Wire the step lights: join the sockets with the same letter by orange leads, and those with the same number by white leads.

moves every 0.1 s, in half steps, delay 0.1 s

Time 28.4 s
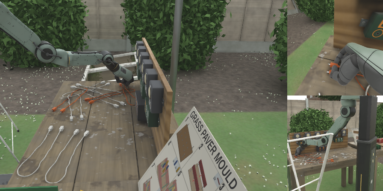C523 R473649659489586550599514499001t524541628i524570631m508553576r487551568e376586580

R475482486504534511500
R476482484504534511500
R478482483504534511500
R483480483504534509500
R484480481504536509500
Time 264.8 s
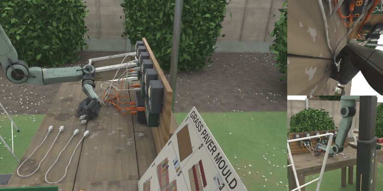C523 R433653540455562436583503445001t522542628i524571630m508552589r487548579e353603559

Rt504524485i505476485m500500496
Rm500500496r500500496
Rm500500496
Rt504524485m500500496r500500497
Rm500500496r500501497
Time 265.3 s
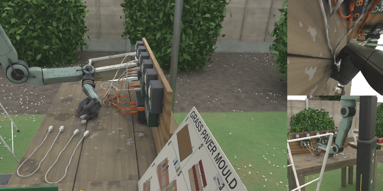C523 R433653540455562436583503444000t522543628i524571631m508552582r487548573e353603558

hold
Rt504525485i505475484m500500496r500501497
hold
Rm500501497r500501497
hold
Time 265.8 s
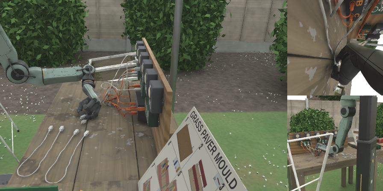C523 R433653540455562436583503445000t520543628i524572631m508552577r487550570e353603559

R497500499
R494488496m500501499r500501499
R491474495500498500500
R491460493497492499500
R491454493497484499500
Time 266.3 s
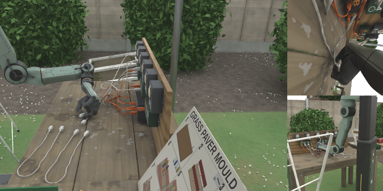C523 R432649539456562435584502446001t520543628i524571631m508554576r487551567e352603558

R496458495497474497500
R502464495495468493500
R507466495495464493500
R512468497497464493500
R516472498496464491500
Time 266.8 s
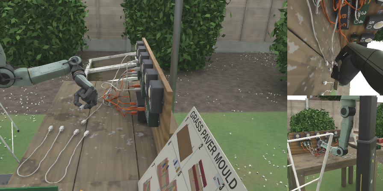C523 R434637538482562423597496474001t520543628i524571631m508554575r487551567e336607552

R521476498496464491500
R523478497499462492500
R525478499499462492500
R525480499498464490500
R528482500501464491500
